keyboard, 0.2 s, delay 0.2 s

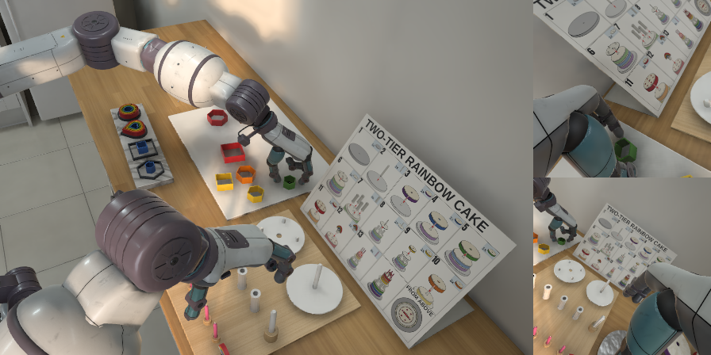R -14 583 352, 0 100 0, 84 0 54, 119, tips 21 -14 152, 30 130 154, 6 130 155. L 109 815 829, 3 100 -1, -100 3 8, 26, tips 21 -26 153, 22 -91 155, 8 -54 92. Base. Camera 1711, 4 70 71, 100 -6 0

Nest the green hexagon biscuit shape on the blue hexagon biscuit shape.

L> x12 thumb 0 -7 0 index 1 7 0
